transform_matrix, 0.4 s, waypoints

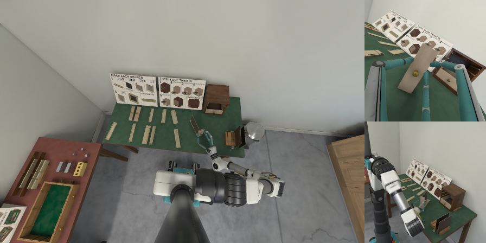R 420 -127 107, 88 48 1, 48 -88 2, 41, tips 0 -42 198, 14 12 197, -15 12 197. Base. Camera 31 -3 1180, 40 5 -92, 12 -99 -1
matrix: -0.019 0.476 0.879 0.420 0.013 -0.879 0.476 -0.127 1.000 0.020 0.011 0.107; gripper: 0.041; thumb: 0.000 -0.042 0.198; index: 0.014 0.012 0.197; middle: -0.015 0.012 0.197
base: 0.000 0.000 0.000

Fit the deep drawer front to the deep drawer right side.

matrix: -0.012 0.476 0.879 0.421 0.019 -0.879 0.476 -0.126 1.000 0.022 0.002 0.094; gripper: 0.026; thumb: 0.000 0.004 0.185; index: 0.004 -0.019 0.187; middle: -0.005 -0.019 0.187
